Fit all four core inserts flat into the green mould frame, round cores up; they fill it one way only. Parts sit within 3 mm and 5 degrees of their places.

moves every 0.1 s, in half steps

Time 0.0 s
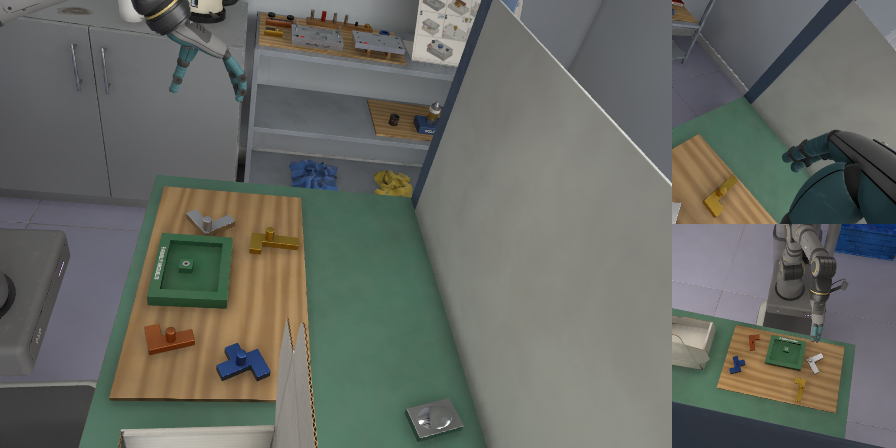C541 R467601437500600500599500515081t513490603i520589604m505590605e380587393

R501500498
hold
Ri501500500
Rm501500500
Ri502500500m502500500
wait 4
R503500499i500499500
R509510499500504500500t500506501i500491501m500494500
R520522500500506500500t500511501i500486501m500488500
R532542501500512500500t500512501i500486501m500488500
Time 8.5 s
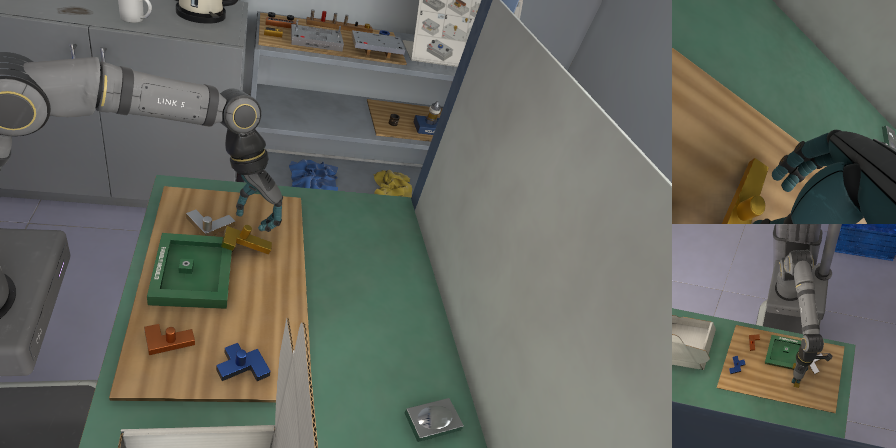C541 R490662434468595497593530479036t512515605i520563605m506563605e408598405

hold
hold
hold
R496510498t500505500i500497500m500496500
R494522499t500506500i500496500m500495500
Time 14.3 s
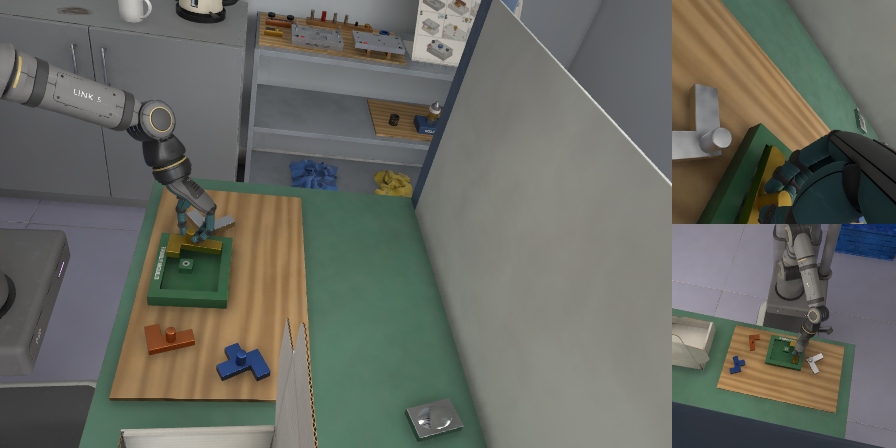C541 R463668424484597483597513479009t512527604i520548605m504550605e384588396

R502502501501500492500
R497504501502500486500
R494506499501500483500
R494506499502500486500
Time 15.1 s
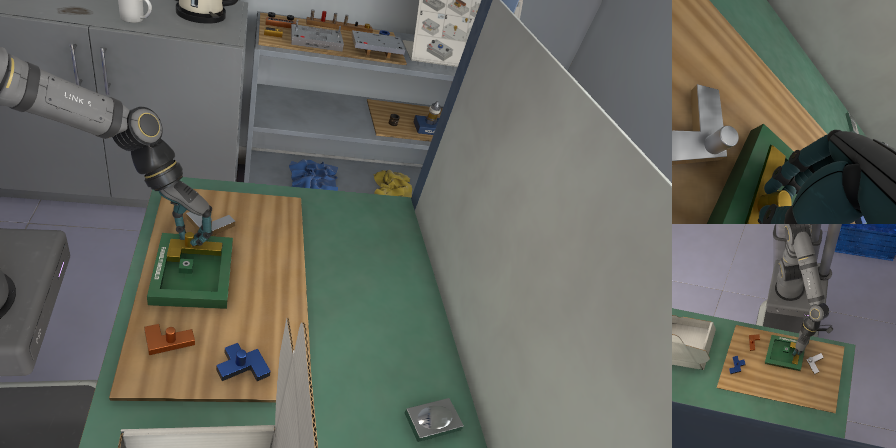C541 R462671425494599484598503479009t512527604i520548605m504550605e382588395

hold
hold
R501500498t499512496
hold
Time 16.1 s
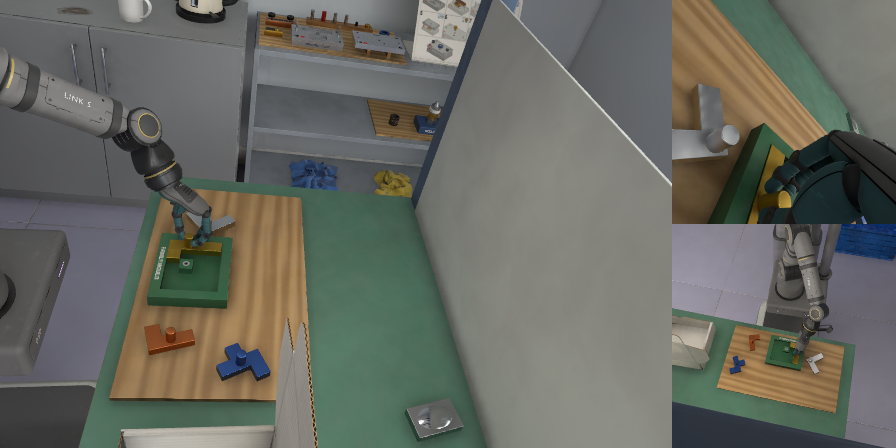C541 R462671425494599484598503479013t512526604i520549606m504552605e382588395

R501474498t500497500i500503500m500502500
R501458498500502500500t500495500i500508500m500506500
R501448503501504498500t501496500
R506456516505512498500m501503500
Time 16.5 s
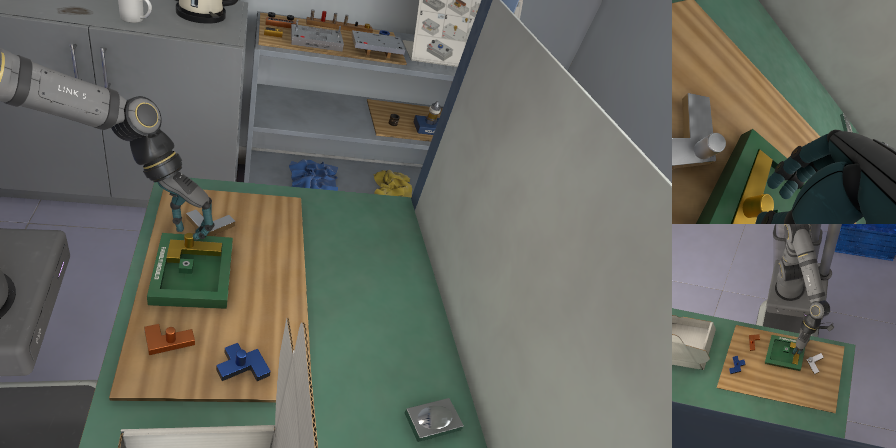C541 R462666425494599484598503478021t512522604i520554606m504556605e380587393

R512472533510522496500
R518488545513530495500
R520496550514532493500
R519502547513532490500
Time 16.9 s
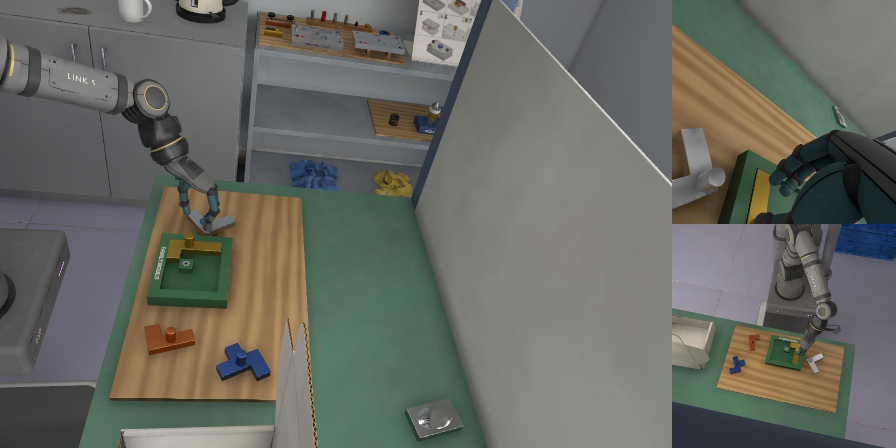C541 R464661432495600492593502464025t513521604i520558606m505558605e383588396

R516506544513530490500
R513514536510524491500
R510522528509518495500
R506526516506512496500
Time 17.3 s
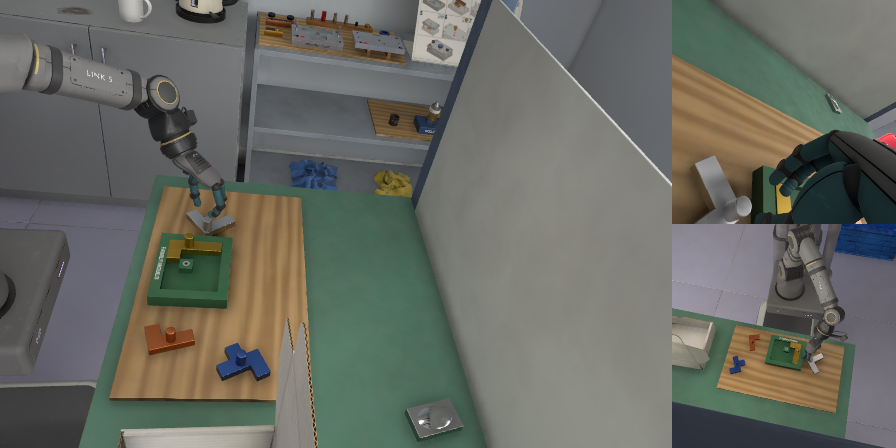C541 R467663438499600498587500451025t513521604i520558606m505558605e389589401

R503524508
hold
hold
R501502498
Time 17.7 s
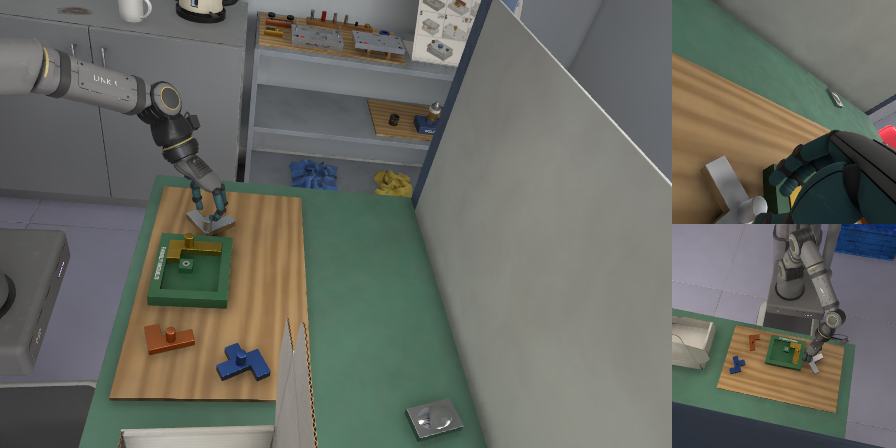C541 R467667440500600500585500447025t513521604i520558606m505558605e390590402

hold
hold
R503510499
R503522499
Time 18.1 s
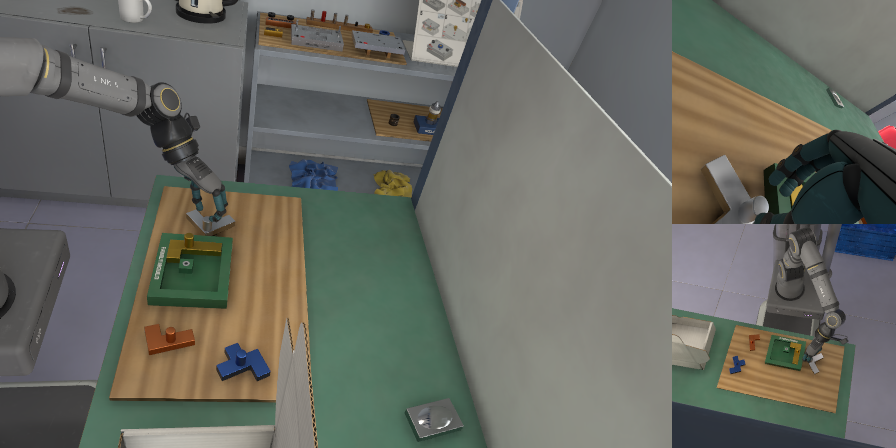C541 R467668440500600500585500448025t513521604i520558606m505558605e390590402

R503532499
R501534498
R501530498
R501524498
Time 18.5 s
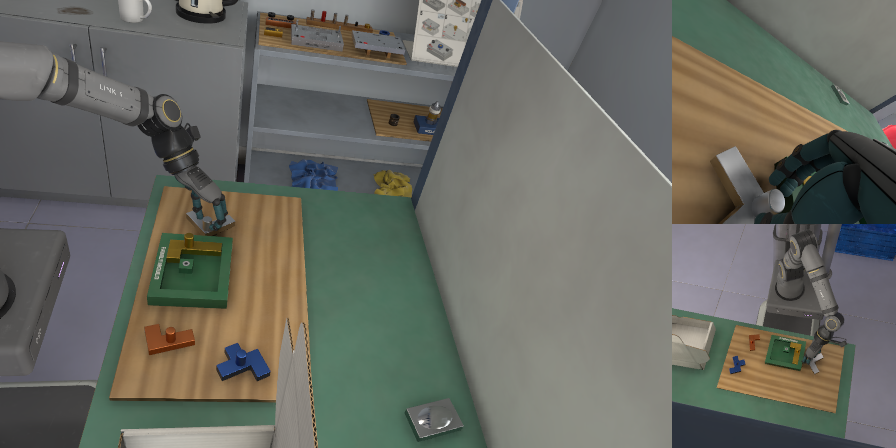C541 R467673440500600500585500448025t513521604i520558606m505558605e392591403

R501514498
hold
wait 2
Rt500505500i500494500m500495500
R500500500
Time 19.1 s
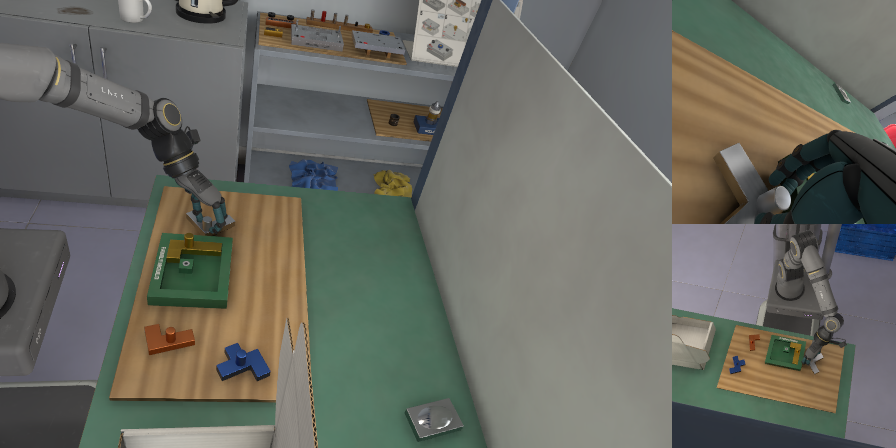C541 R467675440500600500585500448025t513521604i520558606m505558605e393591404

Rt500505500i500494500m500495500
Rt500504500i500494500m500495500
Rt500504500i500494500m500495500
Rt500500499i500498499m500499500
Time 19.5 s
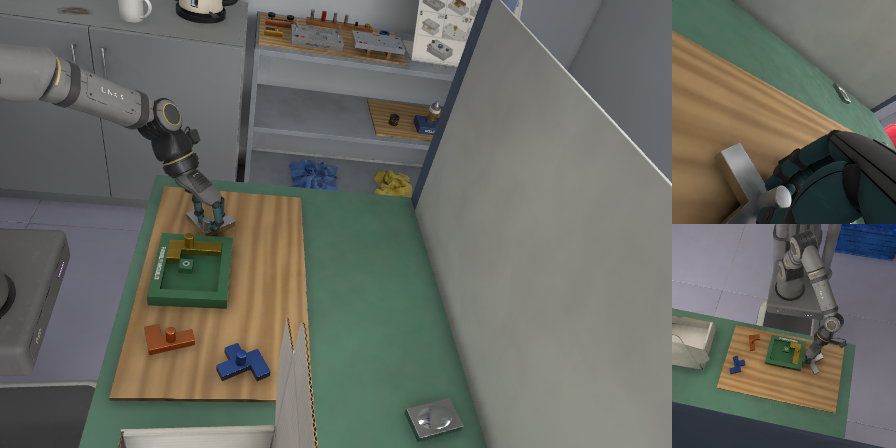C541 R467675440500600500585500448013t513526605i521550606m505551606e393591404

R501500498t501507498i499496498m500497498
Rt501515495i498493497m499494497
Rt502519493i498490496m499492496
hold
Rm500491496
hold
R501488498
R501474498
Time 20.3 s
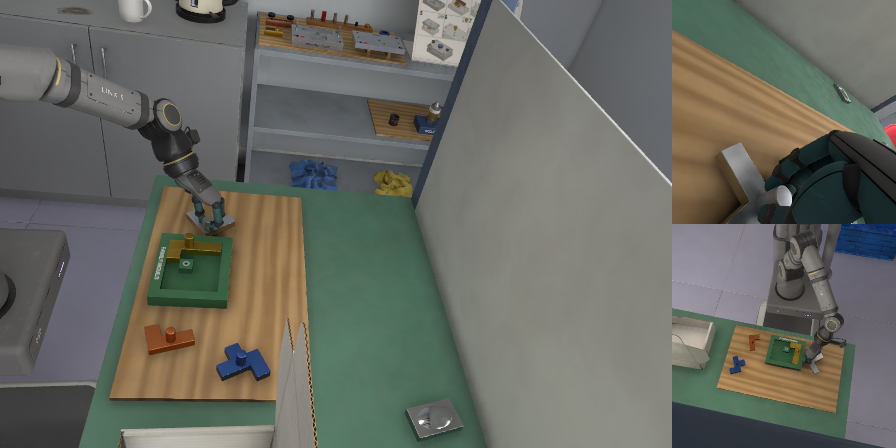C541 R467675440500600500585500448010t513528604i521549605m505551605e393591404

R501452498
R501434494500504500500
R495422470504514500500
R489422439510528502500
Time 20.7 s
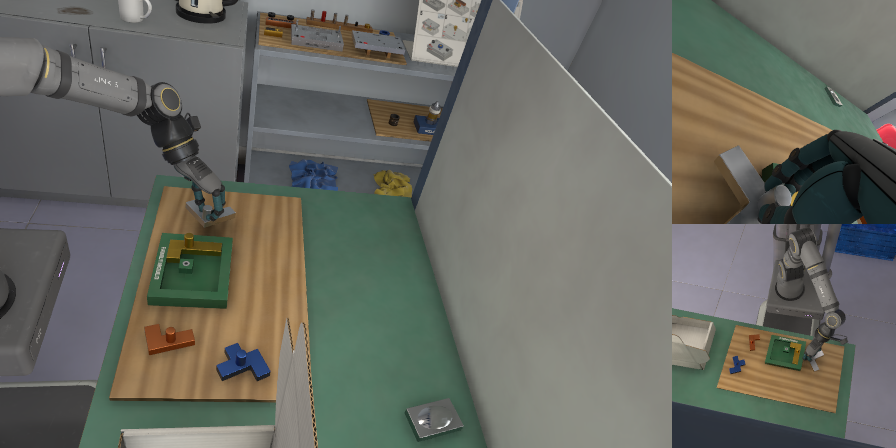C541 R467665439500600500584500445010t513528604i521549605m505551605e390590401

R480444404517542501500
R475468381520552500500
R471488370520558498500
R471496368521560496500
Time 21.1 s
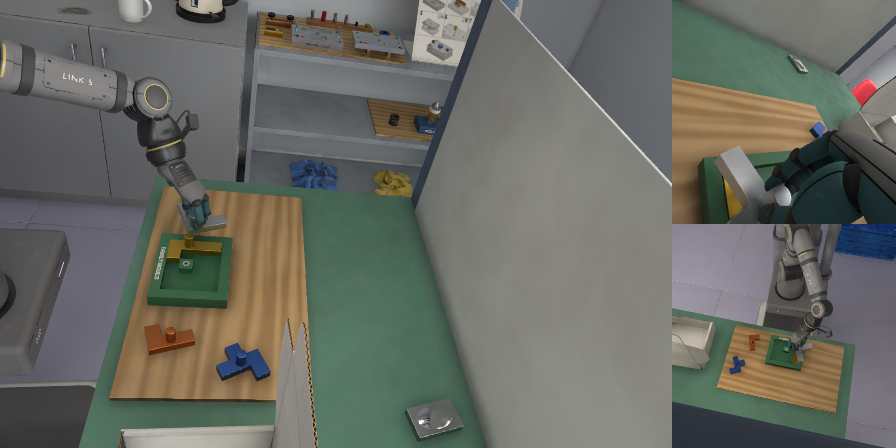C541 R463658421502599511566507425010t513528604i521549605m505551605e380587393

R471500375519558495500
R474504387518552494500
R480518415513540495500
R487532444508526497500
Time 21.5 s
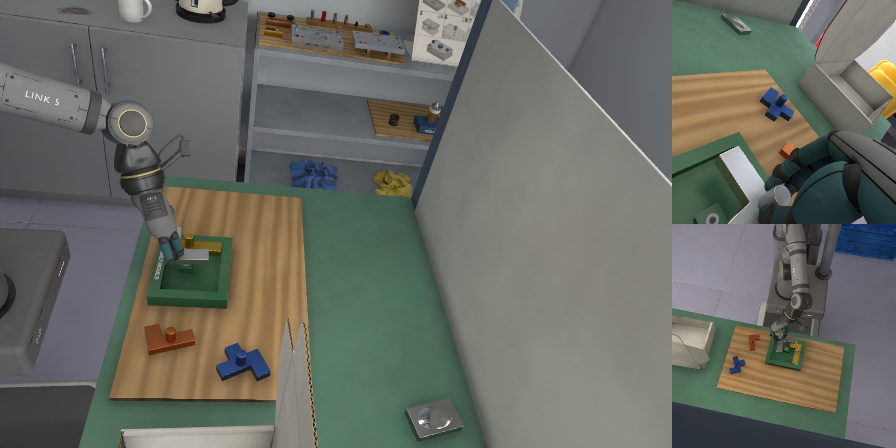C541 R459659402510597520540515409010t513528604i521549605m505551605e371587388

R495536472
R498530488
R500518496
hold
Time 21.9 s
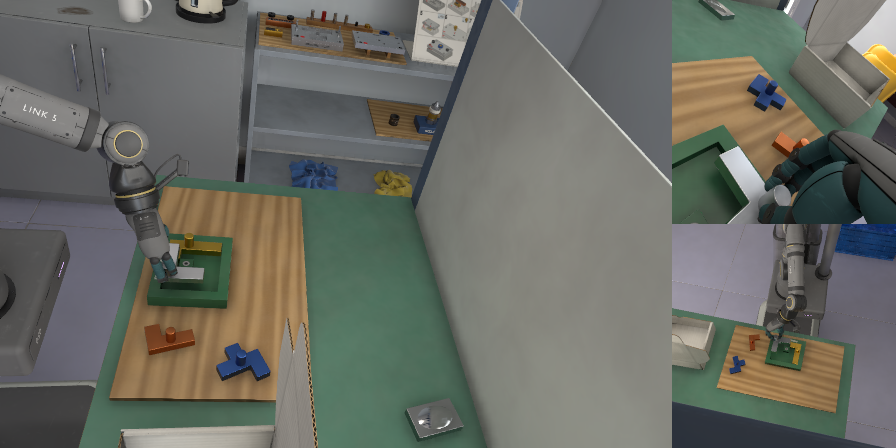C541 R458665399512597521535515408010t513528604i521549605m505551605e372587388

hold
hold
R502498501
R502502501499500502500
R504508502497498503500
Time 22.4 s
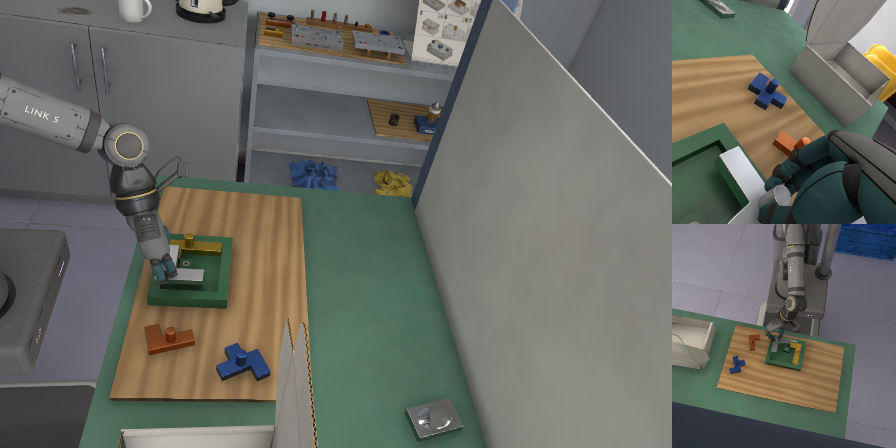C541 R458666399511597520535515408010t513528604i521549605m505551605e372587388

R504510502497498503500
R504512502495498502500
R502512501
R500512500
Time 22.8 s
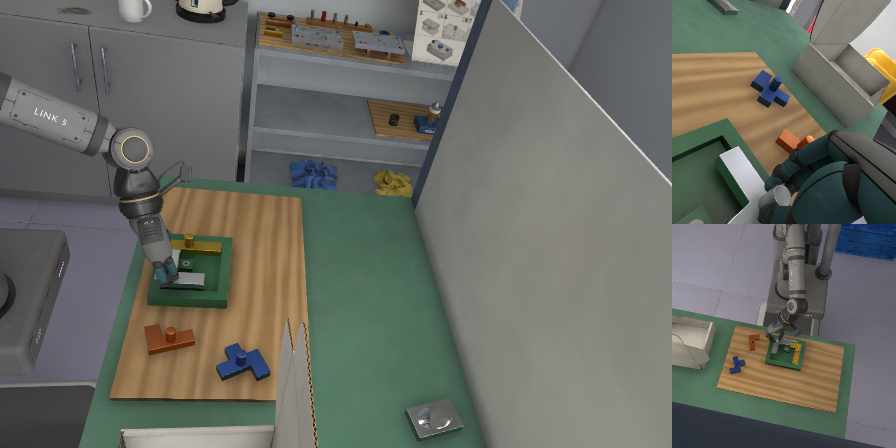C541 R459668399510598518536513407010t513528604i521549605m505551605e375587389

R499508497
R498504495
R500500496496500500500
R500498500487500499500
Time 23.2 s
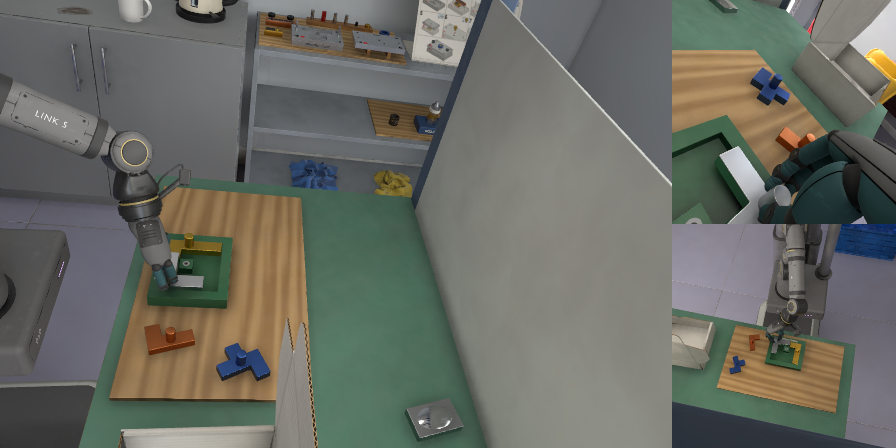C541 R458669398510598516536512407010t513528604i521549605m505551605e375587390

R500498504478500500500
R499500508475500498500
R499502506479500498500
R500506504
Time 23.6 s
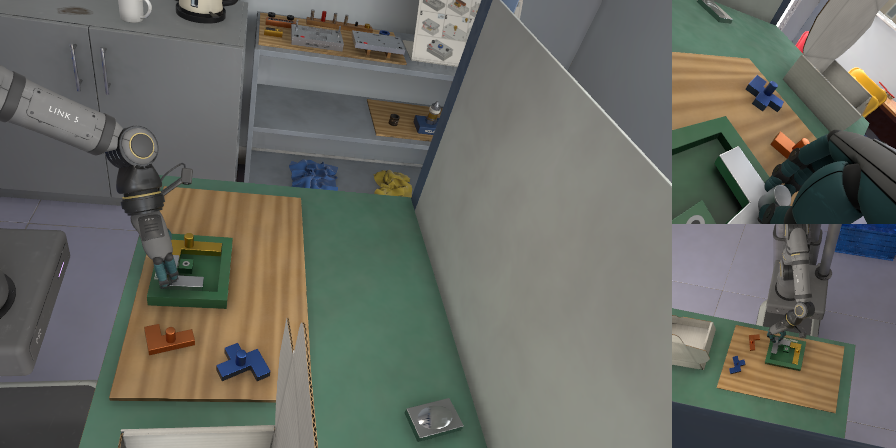C541 R458669399511599504536500407010t513528604i521549605m505551605e378587391

R500510500
R500512500
R500510500
hold
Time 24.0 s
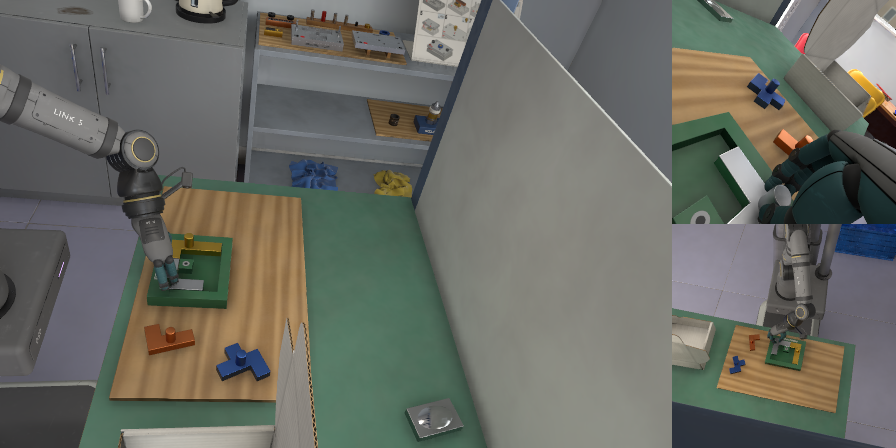C541 R458672399511599502536498407010t513528604i521549605m505551605e379587392

hold
Rt501516494
R501500498t500508498i499496499m500496498
Rt500499500i500501500m500500501
R501496498m500501500
R501492498t500499500i500502500m500502500
R501484498t500498500i500502500m500502500
R501472498499500502500t500497500i500503500m500503500
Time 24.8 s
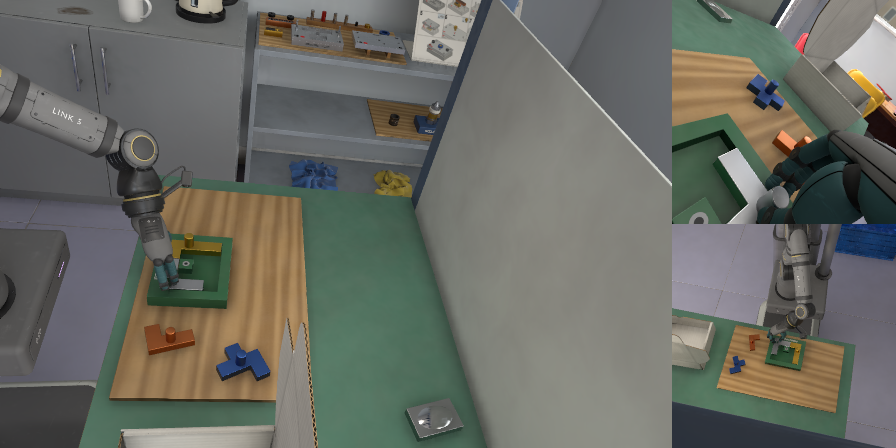C541 R458671399511599502536498407015t513525604i521551605m505553605e379587392

R503456493499502502500t500490500i500510500m500509500
R508446482499504502500i499511500m500509500
R518454449499512506500m500507500
R527472416500520511500
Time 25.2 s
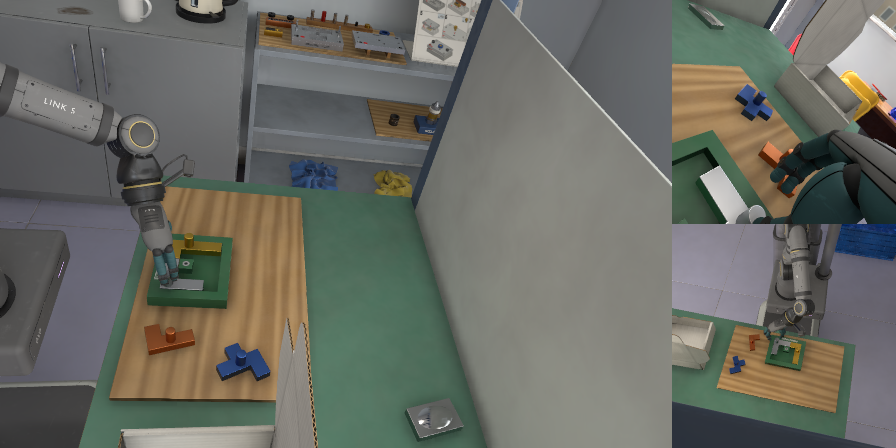C541 R459663396510600502533498406033t513516604i520562605m505562605e376587391

R532490394498524514500
R533502392498524514500i500501500m500501500
R528512410498522510500
R522522429499516508500
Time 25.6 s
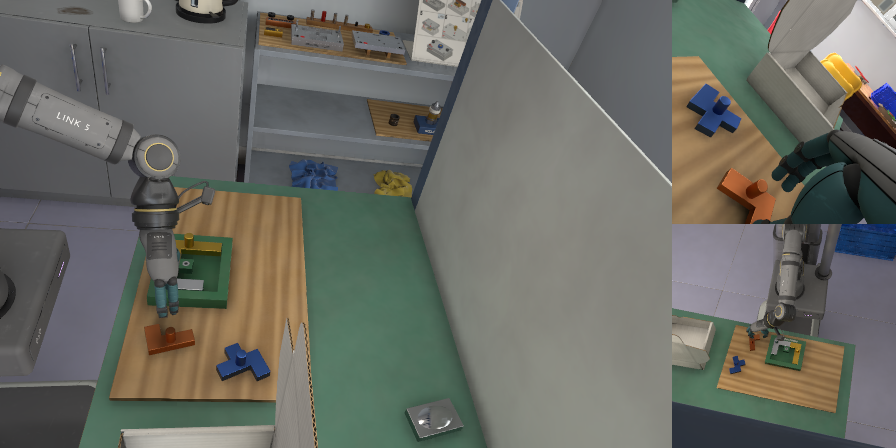C541 R464662379501600501520500402036t513515604i520563605m505563605e383588392

R513526453498510504500
R507526475499506502500
R504516491
hold
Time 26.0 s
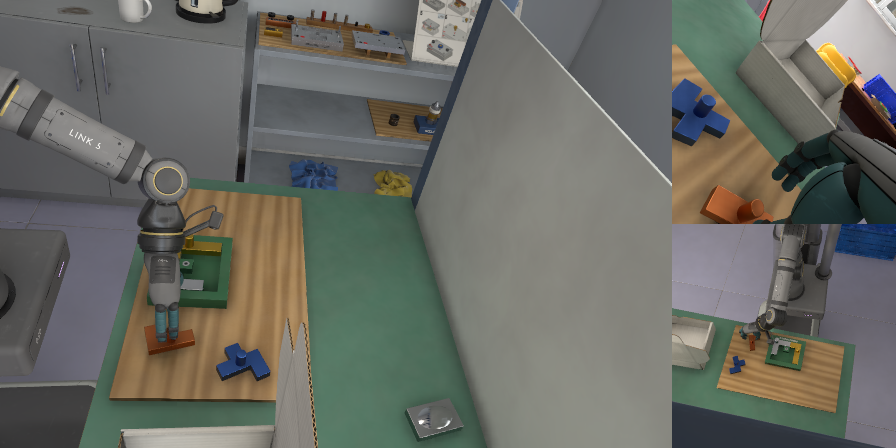C541 R466666373500600500515500401036t513515604i520564605m505564605e388588392

hold
hold
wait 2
R500512500t500505500i500495500m500495500
R500522500
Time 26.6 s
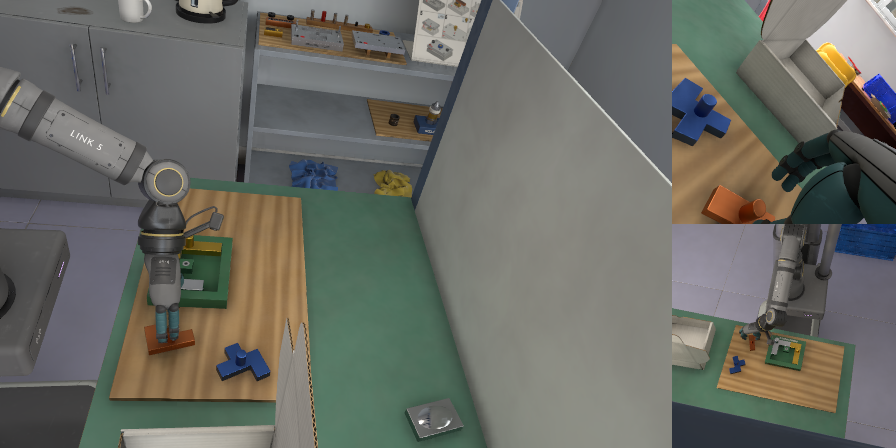C541 R466667373500600500515500401036t513515604i520563605m505564605e388588392

R500534500i500495500m500495500
R501536498t500504500i500495500m500495500
R501532498i500495500m500495500
R501524498t500503500i500495500m500495500
